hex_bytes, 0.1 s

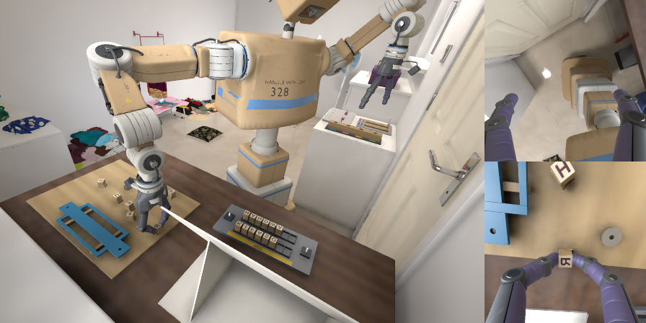R -192 516 432, 0 100 0, 47 0 88, 11, tips 0 -14 145, 0 14 146. L 490 202 775, 0 100 0, -84 0 -54, 126, tips 0 75 146, 0 -74 147. Base. Camera 1292, 5 54 84, 100 -10 0

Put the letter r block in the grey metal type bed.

7DF81C784800800800FFF800800800800800800800800800800800800000800800800800800800800800800
